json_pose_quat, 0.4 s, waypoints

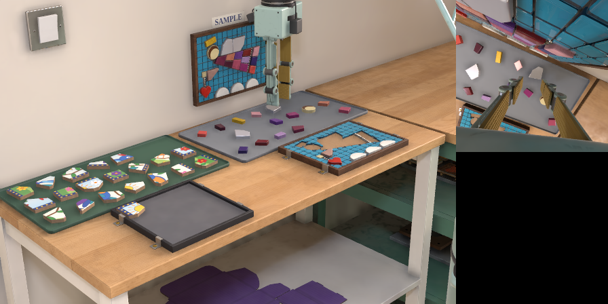R 803 -101 61, -2 1 -100, 31 -95 -1, 53. Camera -598 1236 723, 71 -58 -39, -64 -76 -2
{"arm": {"position": [0.803, -0.101, 0.061], "rotation": [0.006, -0.988, -0.155, 0.009], "gripper": 0.053}}

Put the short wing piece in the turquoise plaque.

{"arm": {"position": [0.813, -0.105, 0.050], "rotation": [-0.002, -0.992, -0.128, 0.000]}}
